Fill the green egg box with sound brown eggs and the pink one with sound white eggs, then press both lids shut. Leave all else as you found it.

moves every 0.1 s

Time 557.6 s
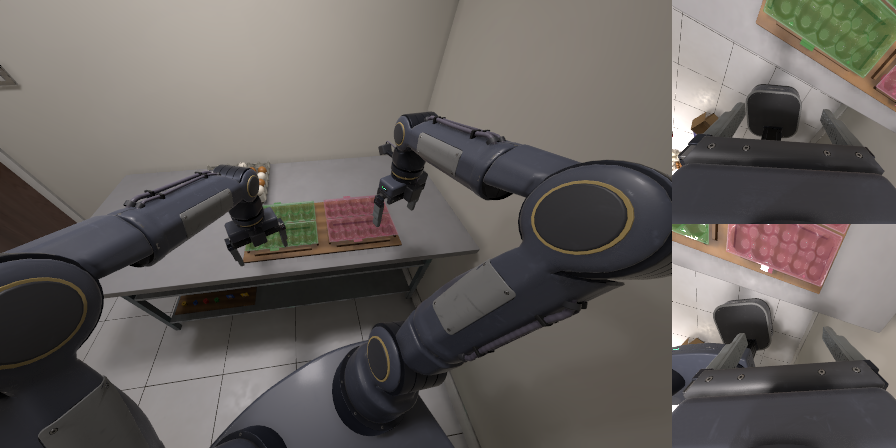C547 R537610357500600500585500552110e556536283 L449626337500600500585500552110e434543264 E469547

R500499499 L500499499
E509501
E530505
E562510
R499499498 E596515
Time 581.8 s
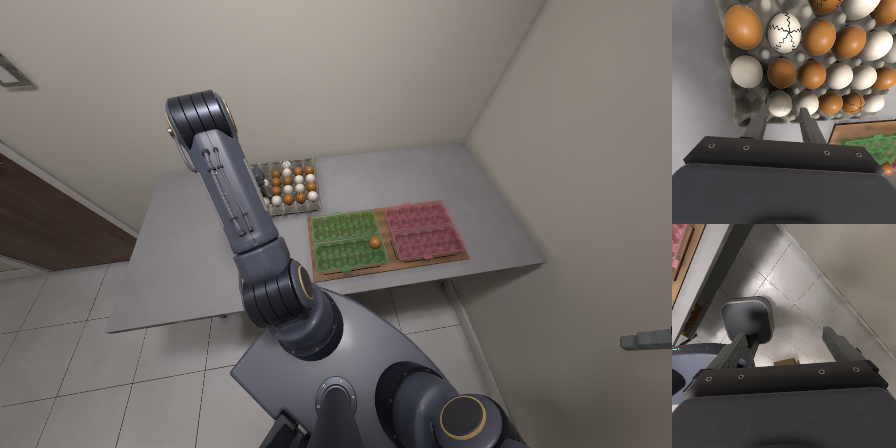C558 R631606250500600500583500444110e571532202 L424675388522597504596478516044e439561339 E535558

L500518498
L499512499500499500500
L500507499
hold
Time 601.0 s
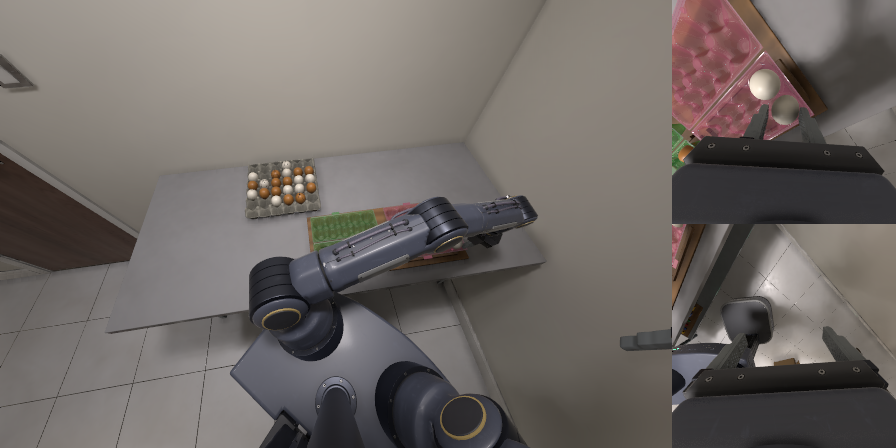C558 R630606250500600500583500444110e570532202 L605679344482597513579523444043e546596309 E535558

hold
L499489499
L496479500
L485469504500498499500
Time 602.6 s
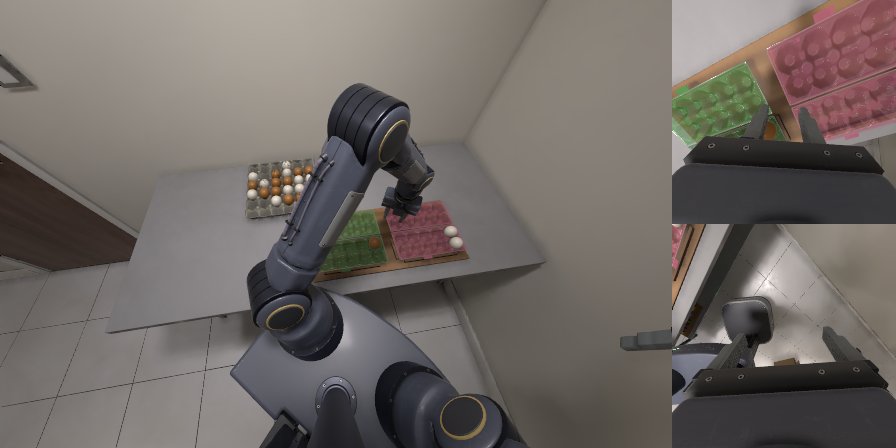C558 R631606250500600500583500444110e570532202 L544665360496600507595506469043e507549321 E535558

L443500516499494497500
L443499516499493497500
L444499515498493496500
L444499515499493496500
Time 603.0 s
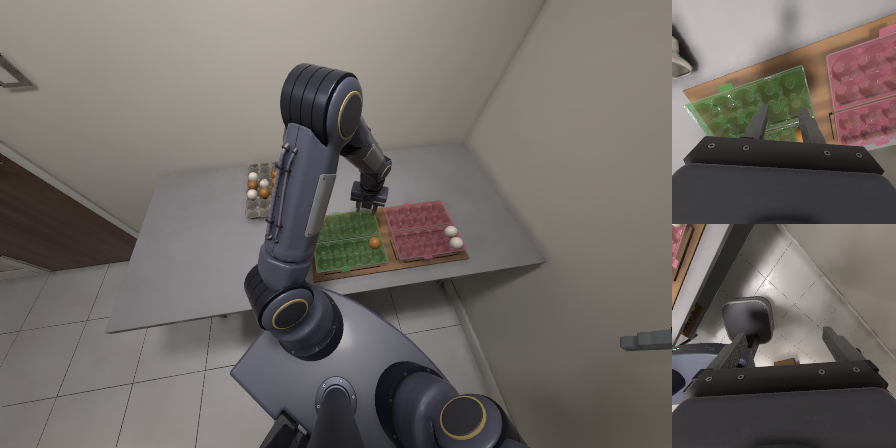C558 R631606250500600500583500444110e570532202 L520665366501600505598500478043e490545325 E535558

L444500516499493496500
L443500515499493496500
L444499515499494496500
L443499516499493497500
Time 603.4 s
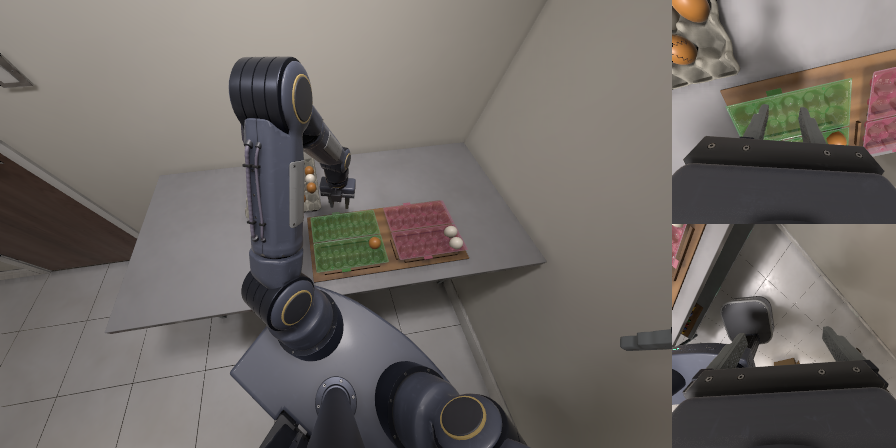C558 R631606250500600500583500444110e571532202 L497665372507600504599493488043e473544328 E535558

L444499516499493497500
L445500516499493496500
L445499515499493496500
L444499515499493496500
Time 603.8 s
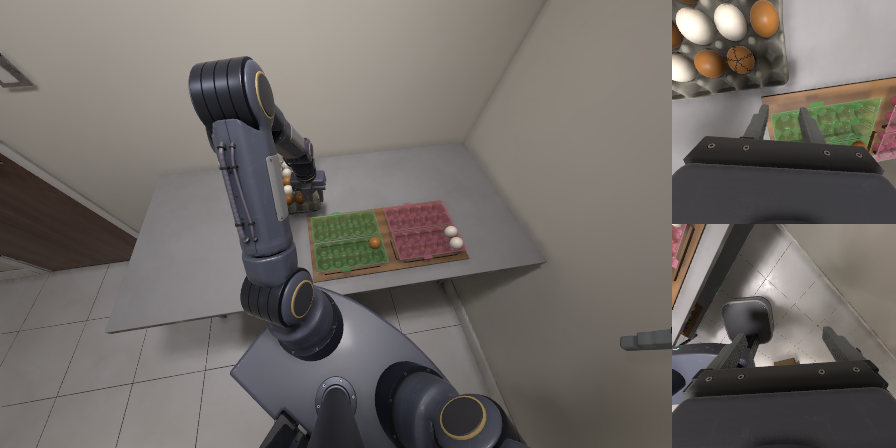C558 R631606250500600500583500444110e571532202 L474665379512599503599488498043e460545330 E535558

L444499515499494496500
L443500516499493496500
L444501516499493496500
L448503514500493496500
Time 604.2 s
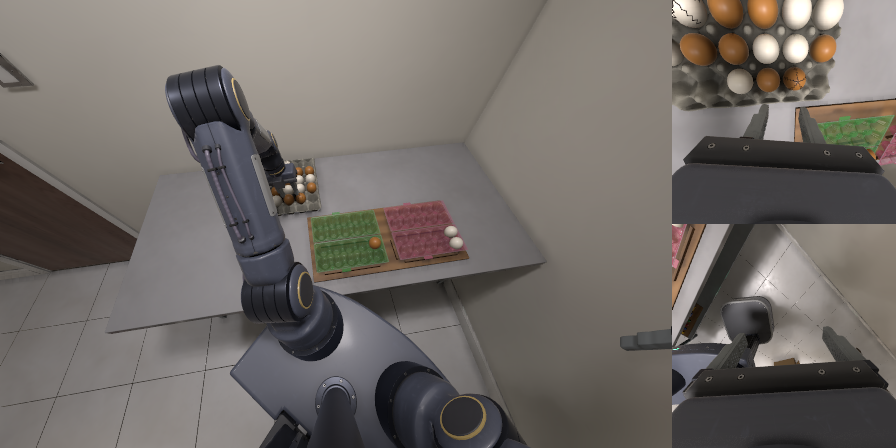C558 R631606250500600500583500444110e571532202 L451666385518598503598482508043e449550332 E535558

L453507512500493496500
L466513508499494497500
L481515505499496498500
L493510502
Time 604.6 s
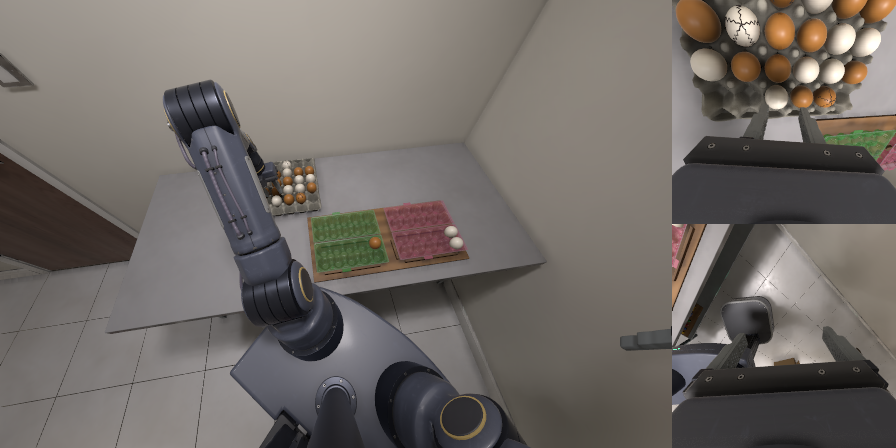C558 R631606250500600500583500444110e571532202 L436670389523597503596477516043e442557336 E535558

hold
hold
hold
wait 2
L501499499
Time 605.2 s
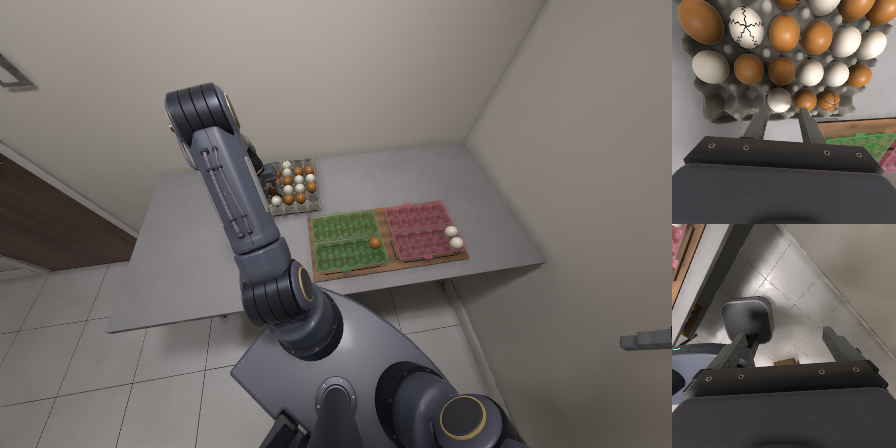C558 R631606250500600500583500444110e571532202 L436671389522597503596477516043e442557337 E535558

hold
L501499499
hold
hold
L500507499
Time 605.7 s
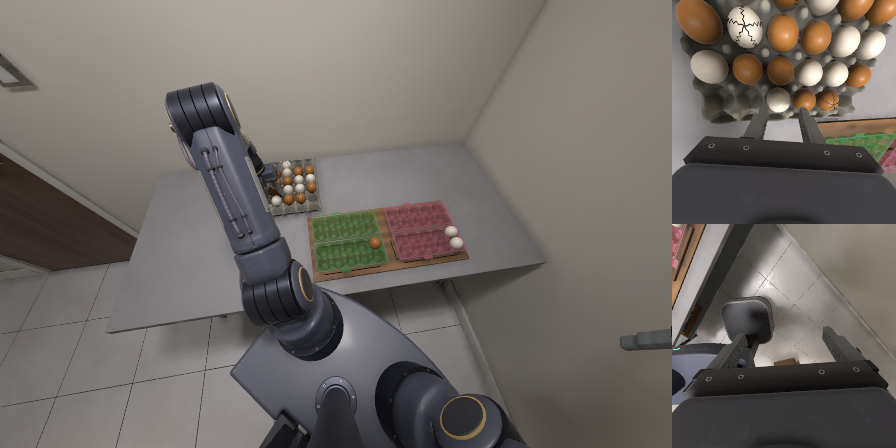C558 R631606250500600500583500444110e571532202 L436671390522597503596477517043e442557337 E535558

L500515499
L500520499501500500500
L499517499
L500513499
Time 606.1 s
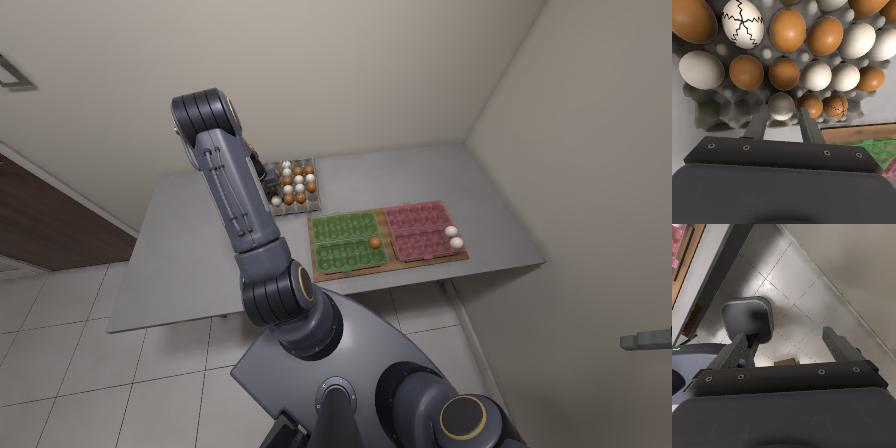C558 R631606250500600500583500444110e571532201 L436678389522597504596477516043e441561340 E535558

L500507500
hold
hold
L500499498500500500497
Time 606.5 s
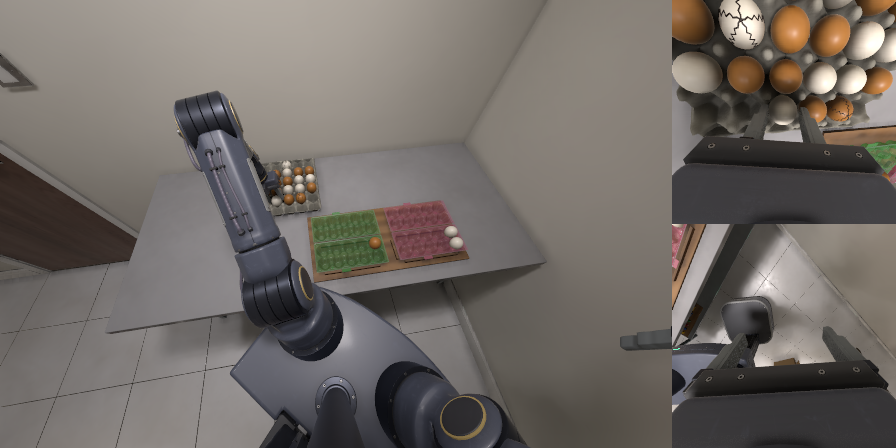C558 R631606250500600500583500444110e571532202 L436681390522597504596477516043e441563341 E535558

L500499498
hold
L500499499500500500497
hold
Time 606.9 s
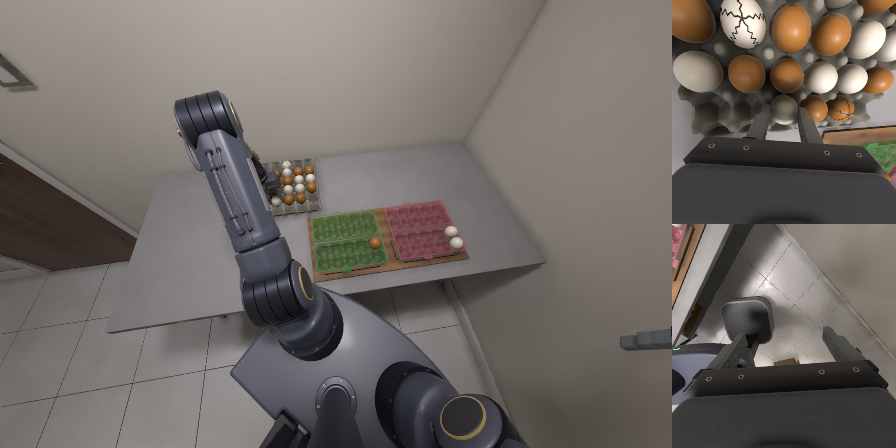C558 R631606250500600500583500444110e571532202 L436681389522597504596478516038e441563341 E535558

L500499499500500500497
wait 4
L500496499
L500493499
L500486499
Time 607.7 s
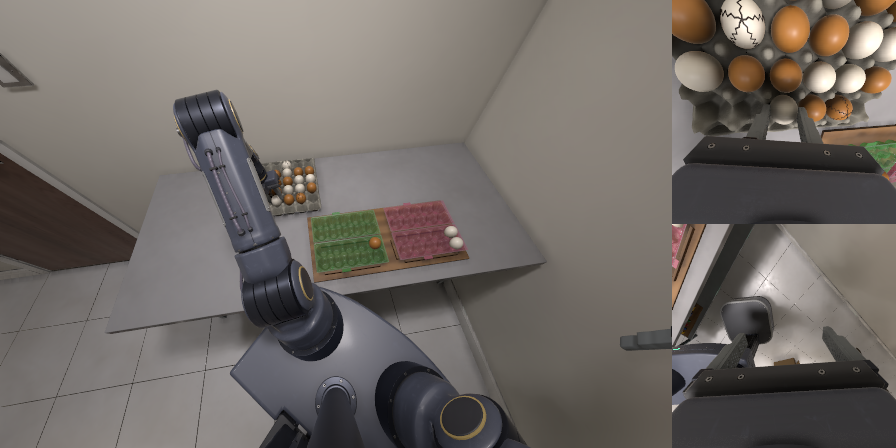C558 R631606250500600500583500444110e571532201 L436679390522597504596478516038e441562340 E535558

L501477499
L503462499500502500500
L508452497500503500500
L522457493500506500500
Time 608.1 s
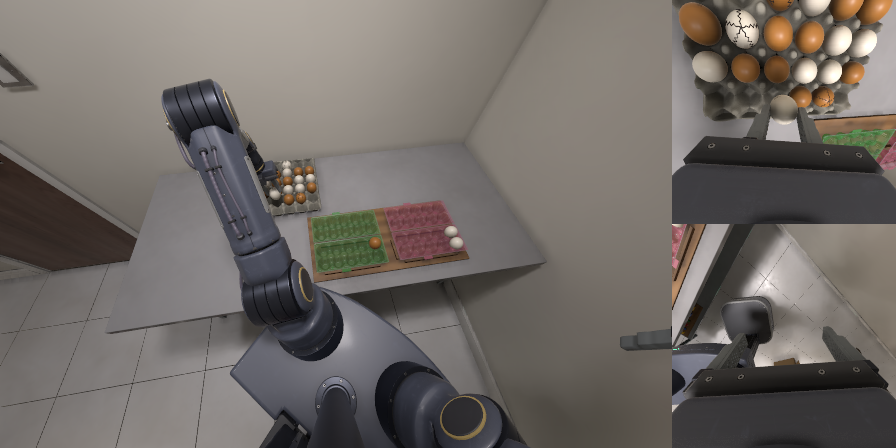C558 R631606250500600500583500444110e571532201 L438666389522597504596478514038e443554334 E535558

L539470489500508500500
L551485486500509500500
L556494485500509500500
L557499485500508500500
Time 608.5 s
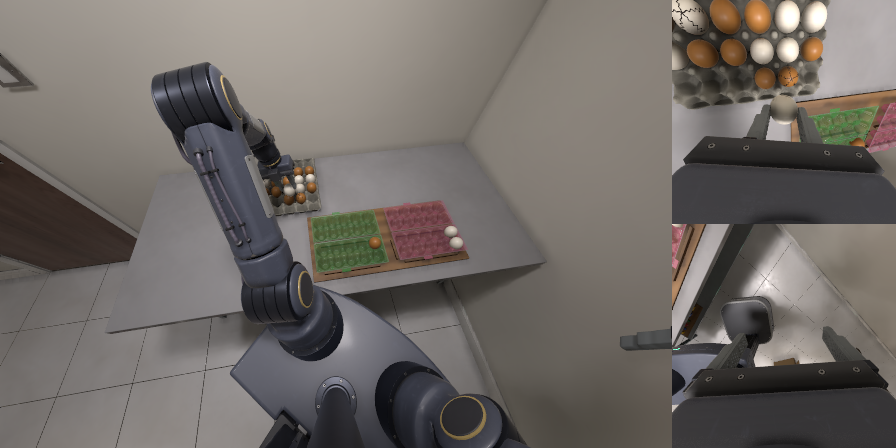C558 R631606250500600500583500444110e571532202 L456658385522598501598478503038e449546328 E535558

L557500485500508500500
L556500485500508499500
L557500485500508499500
L557500484500507500500
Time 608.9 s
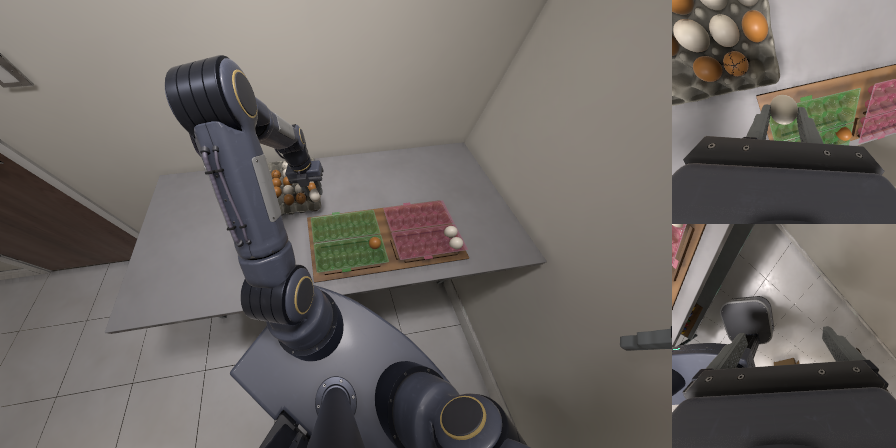C558 R631606250500600500583500444110e571532202 L481658379522597499597478491038e456544327 E535558

L556500485500507500500
L556500485500508500500
L557500485500508499500
L557500485500508499500
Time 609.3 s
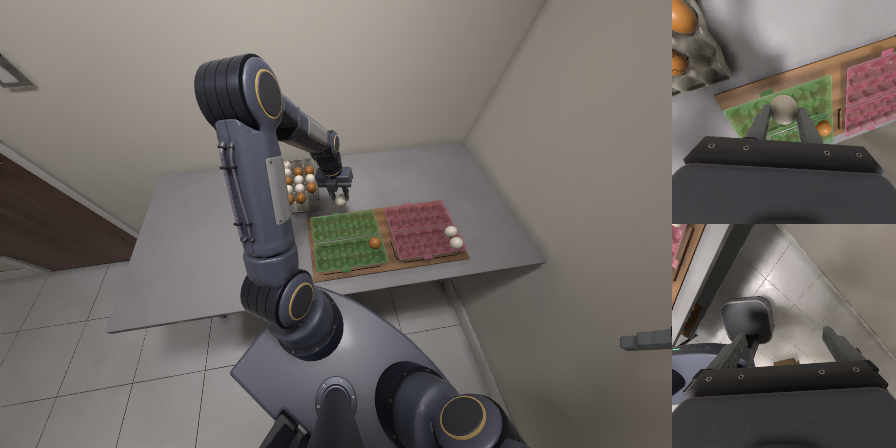C558 R631606250500600500583500444110e571532202 L504659374522598496596478481038e465544329 E535558

L558499485500507499500
L557499485500507500500
L555500485500508500500
L557500485500508500500
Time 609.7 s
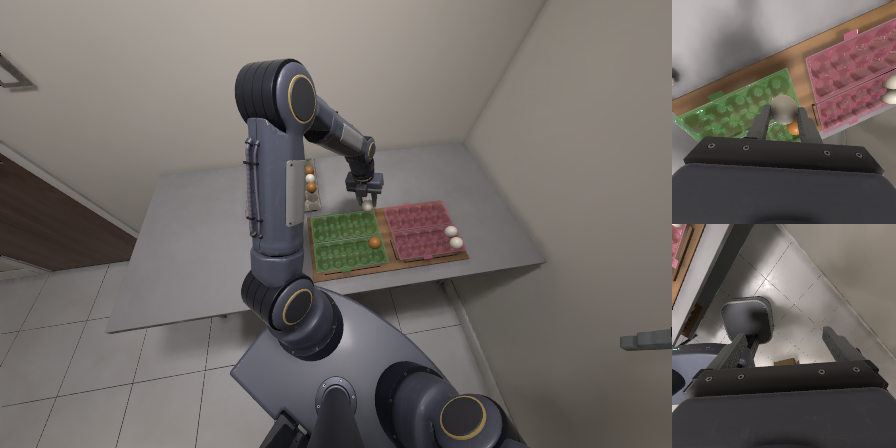C558 R631606250500600500583500444110e571532202 L528659368521598494593478471038e477546331 E535558

L557500485500508499500
L557500485500508499500
L557500485500508499500
L555500486500507500500
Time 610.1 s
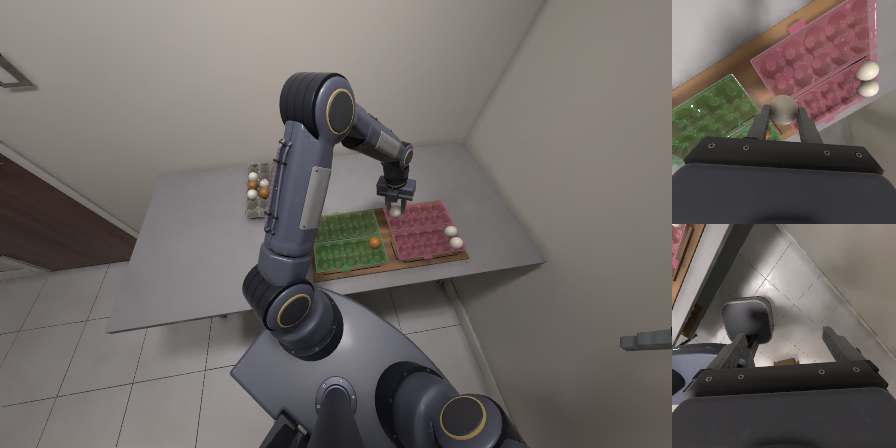C558 R631606250500600500583500444110e570532201 L551659363521597491589478460038e492551332 E535558

L556500485500507500500
L556500485500507500500
L556500485500508499500
L555502486500509499500
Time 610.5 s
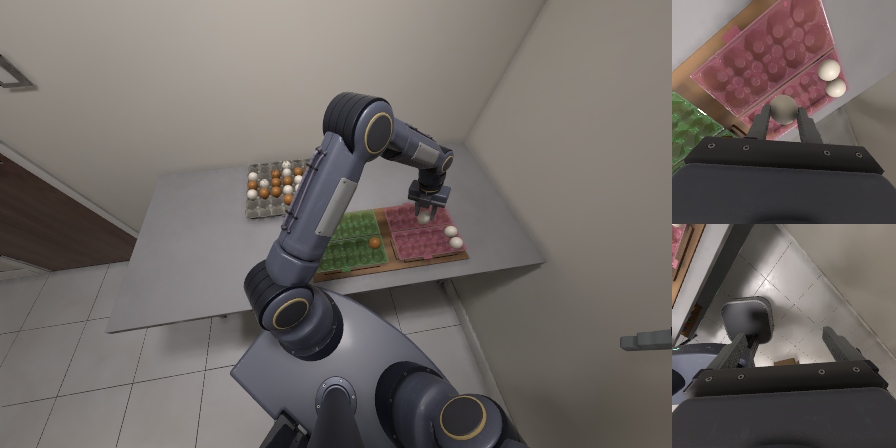C558 R630606250500600500583500444110e570532201 L575660357519598489584478451038e508558331 E535558

L549505488500509499500
L537508490500506499500
L521510494501503500500
L509507497
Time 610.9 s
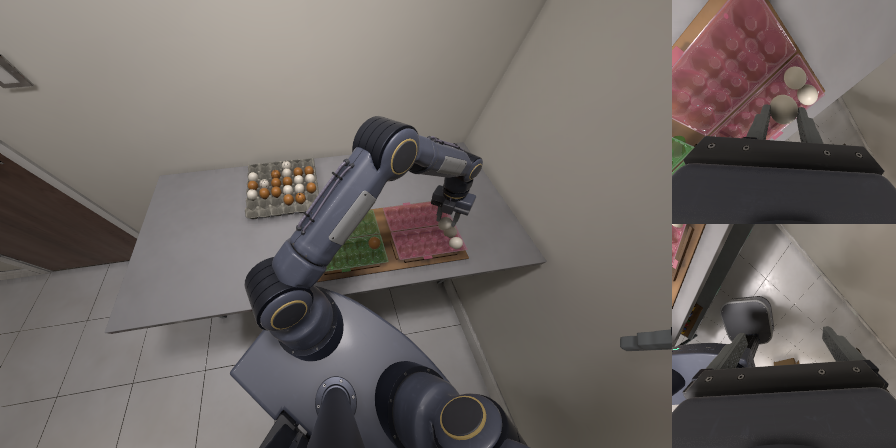C558 R630606250500600500583500444110e570532201 L591663353518598487580478444038e519568330 E535558

hold
L498499500500500499500
L498499500
L498501500
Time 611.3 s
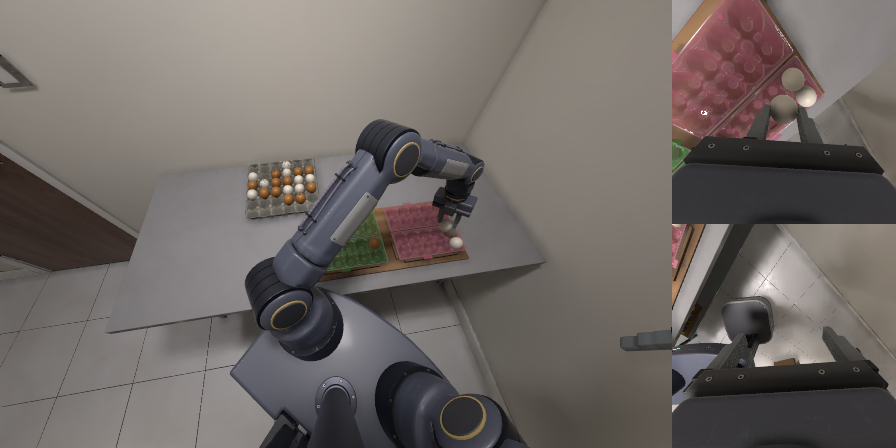C558 R630606250500600500583500444110e570532201 L592664353518598487579478443038e520568330 E535558

L499507500
L498515500
L497524501
L496530501
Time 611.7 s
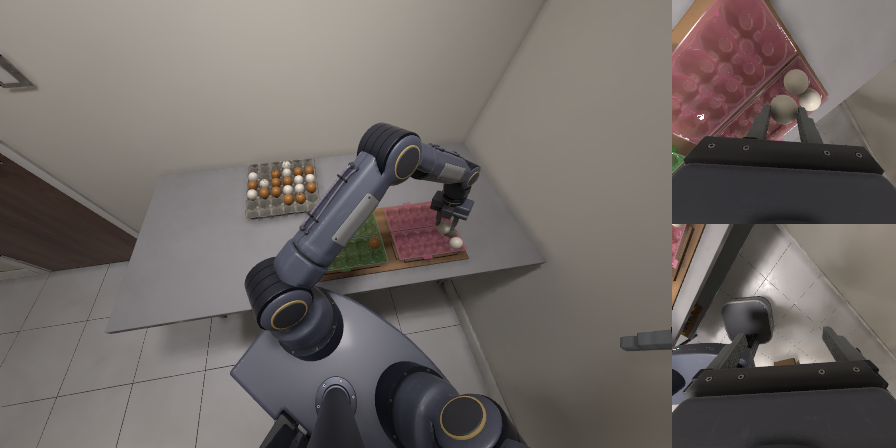C558 R630606250500600500583500444110e570532202 L592670353518597487579478443038e521571331 E535558

L497528500499500499500
L498521500499500499506
L498510500
hold
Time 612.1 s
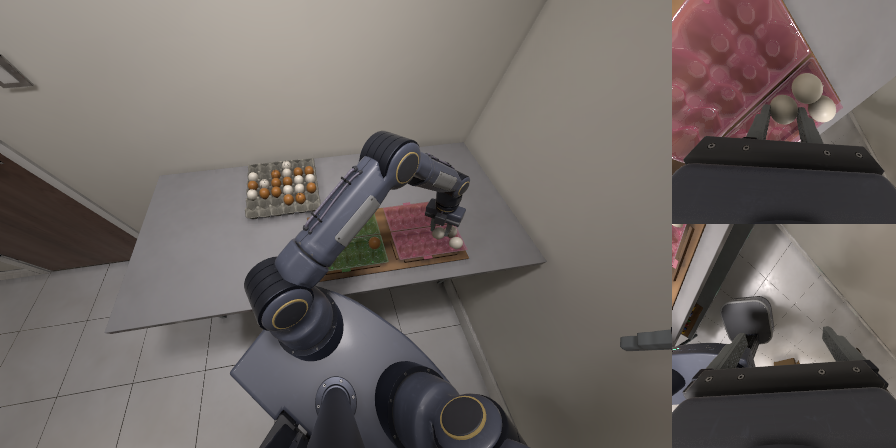C558 R630606250500600500583500444110e570532201 L591679353519597486579477443040e523576334 E535558

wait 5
L498500500
hold
hold
hold
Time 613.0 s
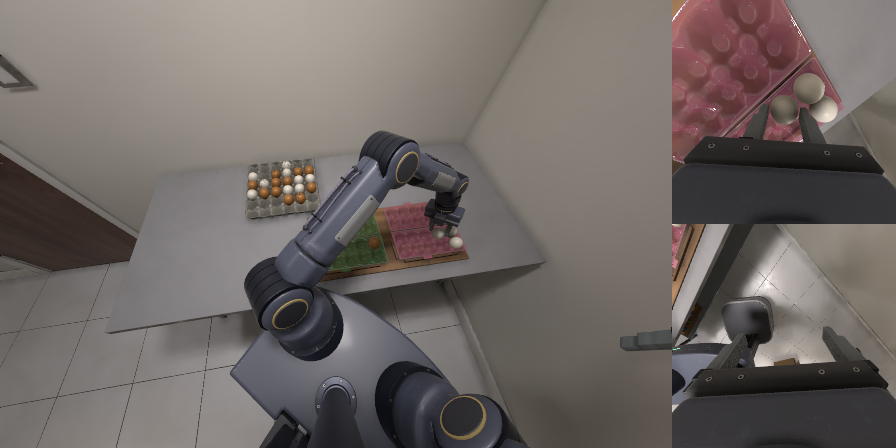C558 R630606250500600500583500444110e570532201 L591679354519597486579477443044e522576334 E535558

L499490499
L497480500
L487469503501498500500
L474466507500495500500
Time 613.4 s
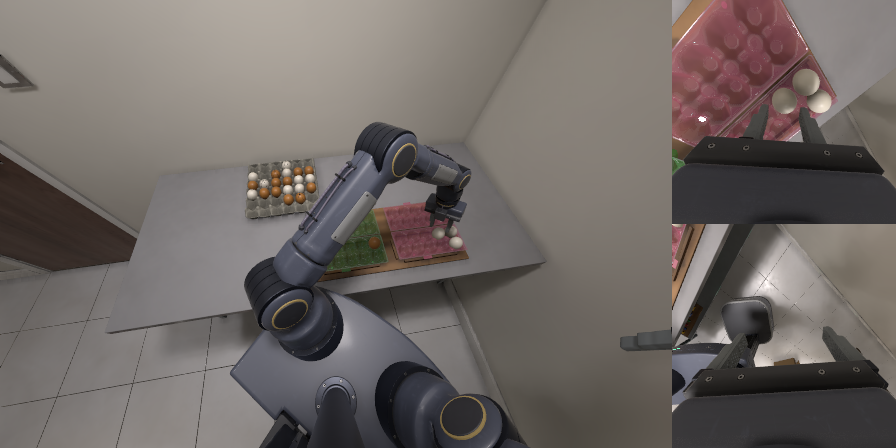C558 R630606250500600500583500444110e570532201 L588670354519597487580477445044e520571333 E535558

L461474510500492500500
L451487514500490500500
L446496515500490500500
L446498515500491500500
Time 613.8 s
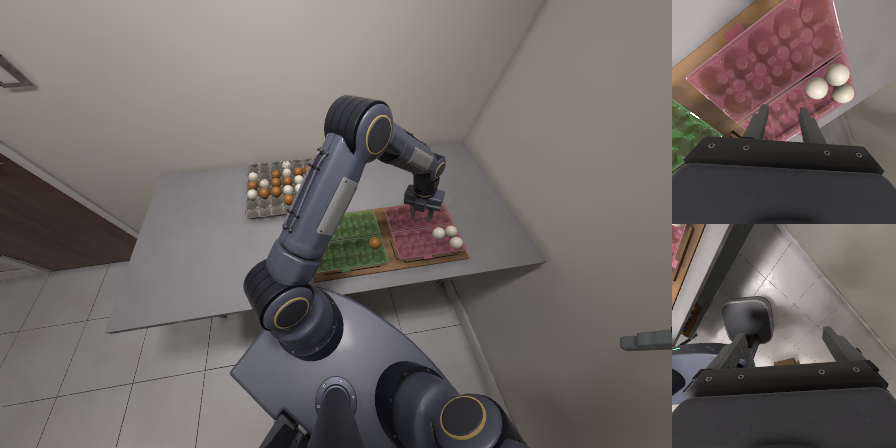C558 R630606250500600500583500444110e570532201 L568665360521597490587477456044e506559333 E535558

L444499515500492501500
L444500515500492501500
L443500515500492500500
L444499515500492500500
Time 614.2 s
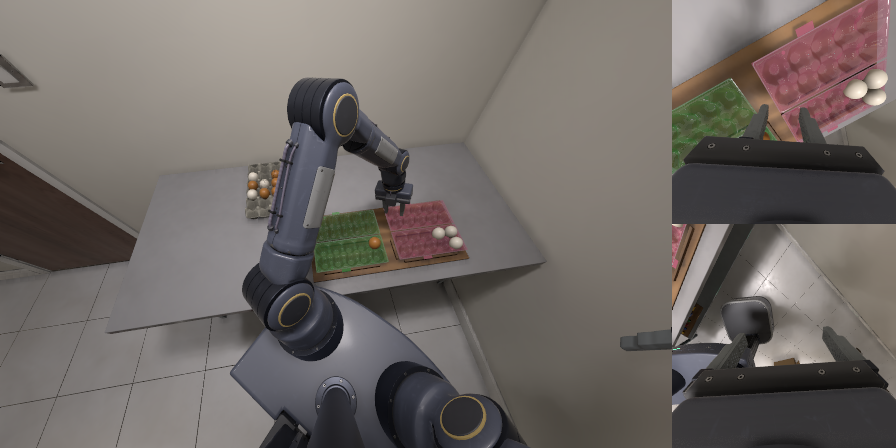C558 R631606250500600500583500444110e570532201 L546665366522597493591477466044e492553335 E535558

L443499515500492500500
L444499515500492500500
L444500515500492501500
L444500515500492501500
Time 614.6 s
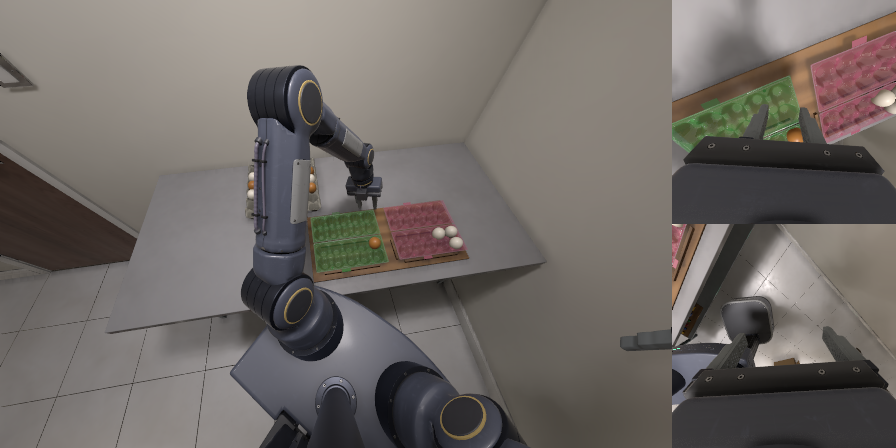C558 R631606250500600500583500444110e571532201 L523665372522597495595477477044e478549335 E535558

L445499515500492500500
L445499515500492500500
L445499515500492500500
L444500515500492501500
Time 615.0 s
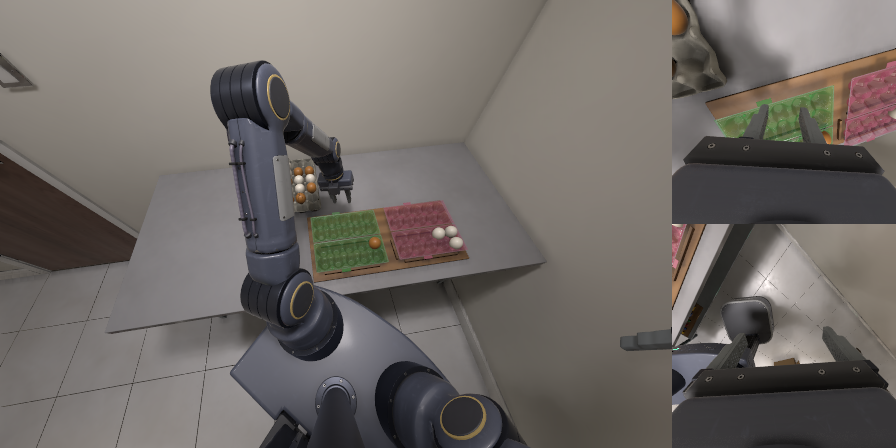C558 R631606250500600500583500444110e571532202 L500665378523597498597477488044e465548334 E535558

L445500514500492500500
L445500514500492500500
L444499515500492500500
L446499515500492501500
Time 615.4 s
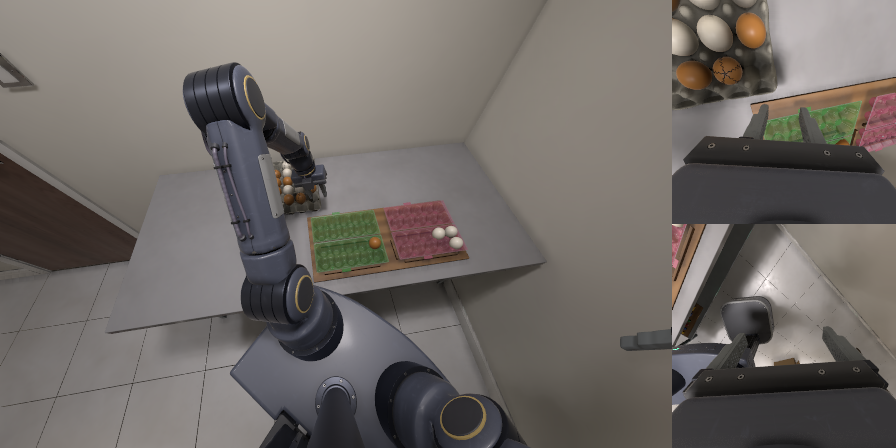C558 R631606250500600500583500444110e571532202 L477665384523597500597477499044e456549333 E535558

L443499515500492501500
L444500515500492500500
L448504514500492500500
L452509512500491500500
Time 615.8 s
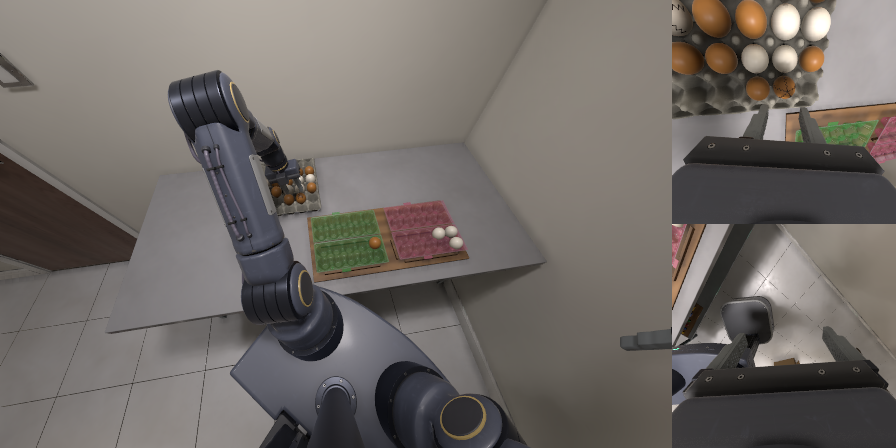C558 R631606250500600500583500444110e571532202 L455666390522597503597477511044e448552334 E535558

L467513508500493500500
L482515504500496501500
L494510501
hold
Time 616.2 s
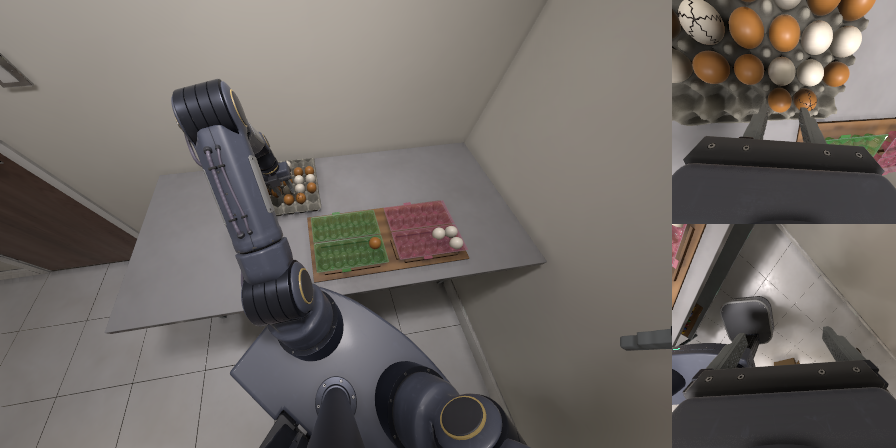C558 R631606250500600500583500444110e571532201 L448672392522598503596478516044e445556337 E535558

L500499499501500500500
hold
hold
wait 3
L501499499
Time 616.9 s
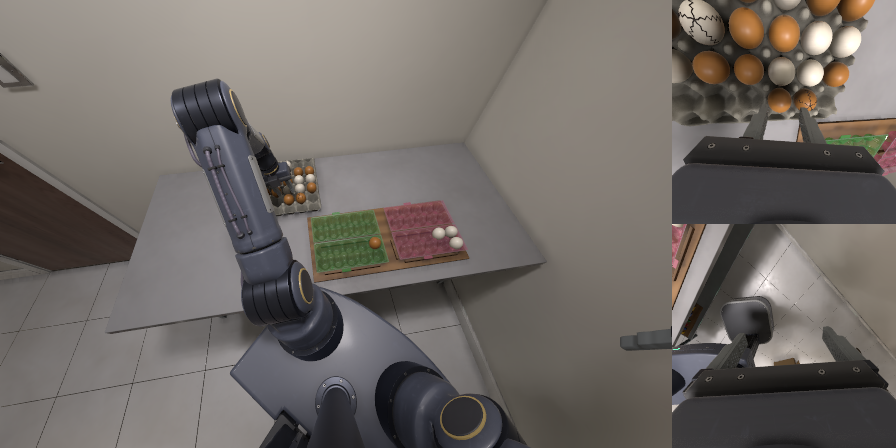C558 R631606250500600500583500444110e571532202 L448671392522598504596478516044e445556337 E535558

hold
hold
hold
L500507499
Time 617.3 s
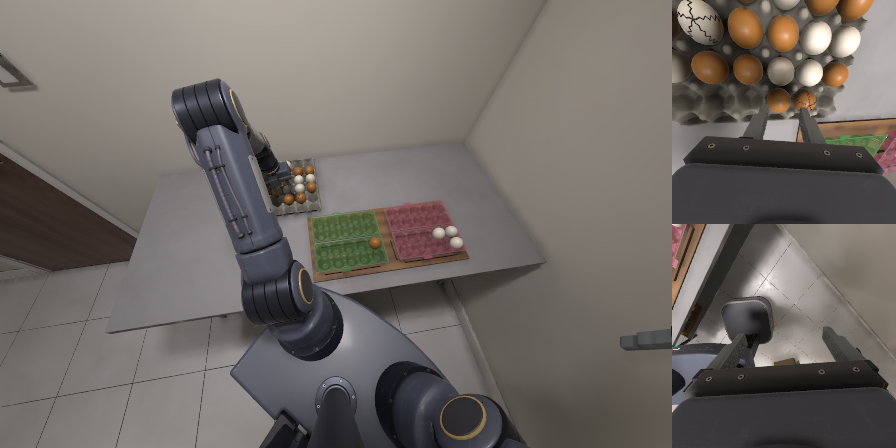C558 R631606250500600500583500444110e571532202 L448672392522598504596478516044e445556337 E535558

L500515499
L500519500
L499518500500499499500
L499512499
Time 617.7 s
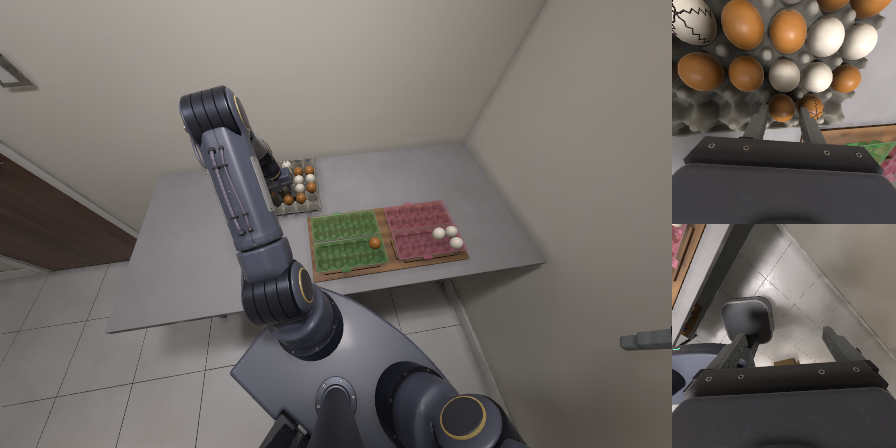C558 R631606250500600500583500444110e571532201 L448679392522597504596477517044e444561341 E535558

L499507498
L500502499
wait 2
L500499499500500500497
hold
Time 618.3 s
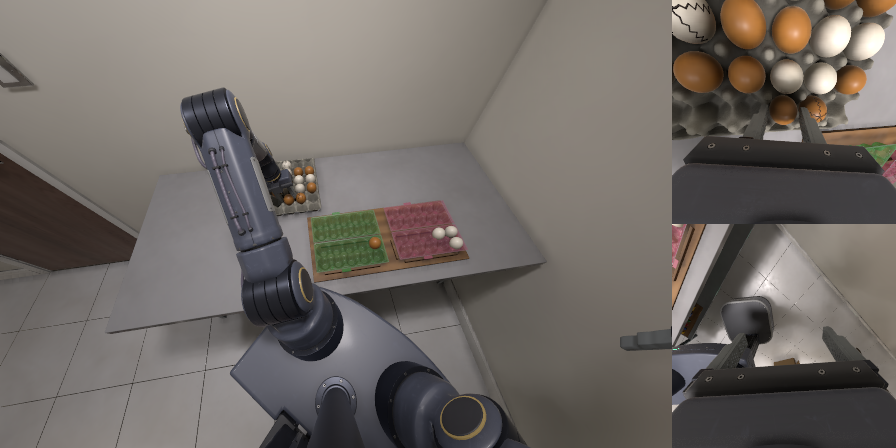C558 R631606250500600500583500444110e571532201 L448680392523597504596477517044e444562342 E535558

hold
hold
L500499499500500500497
hold
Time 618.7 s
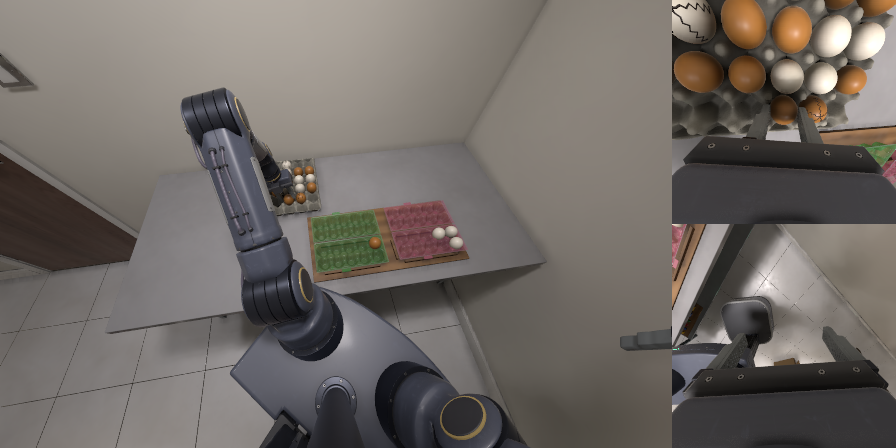C558 R631606250500600500583500444110e571532202 L448680392523597504596477517038e444562342 E535558

L500499499500500500497
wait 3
L500497499
L500493499
L500486499
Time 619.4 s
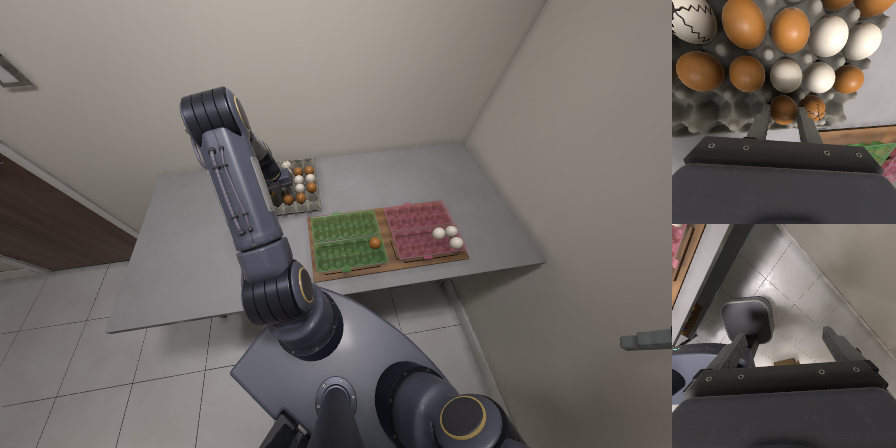C558 R631606250500600500583500444110e571532201 L448679392522597504596477517038e444561341 E535558

L500478499500501500500
L502464498500502500500
L505454495500504500500
L516458487500507500500
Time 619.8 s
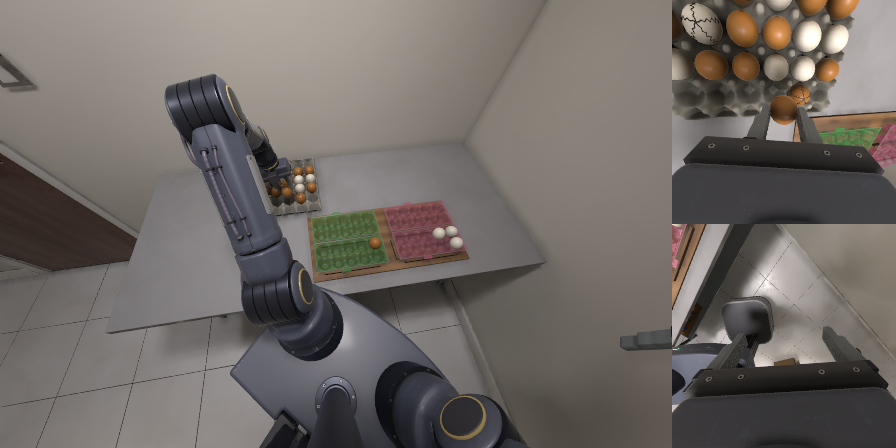C558 R631606250500600500583500444110e571532201 L449664391523597503596477513038e446554335 E535558

L529469479500510500500
L539483471500512500500
L543493468500513500500
L546499466500513500500
